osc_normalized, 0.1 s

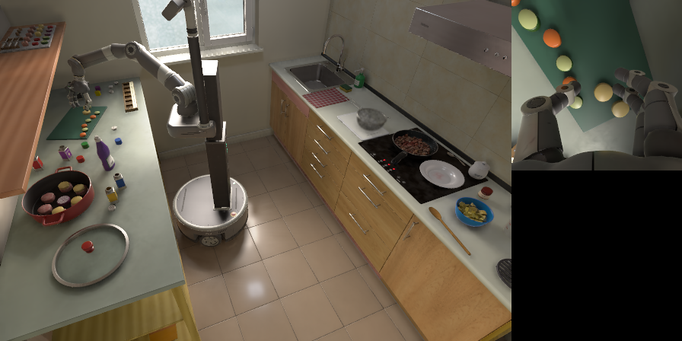R 788 -179 87, 20 19 -96, 87 -49 9, 57, tips 0 -41 176, 30 39 178, 0 39 178, -30 125 157. Base. Camera -294 1589 1122, -3 -73 -68, -100 4 0

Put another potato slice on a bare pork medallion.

[0.012, -0.064, -0.036, 0.001, 0.044, -0.015, 0.25, 0.000, 0.000, 0.000, 0.000, 0.000, 0.000, 0.000, 0.000, 0.000, 0.000, 0.000, 0.000, 0.000, 0.000, 0.000]
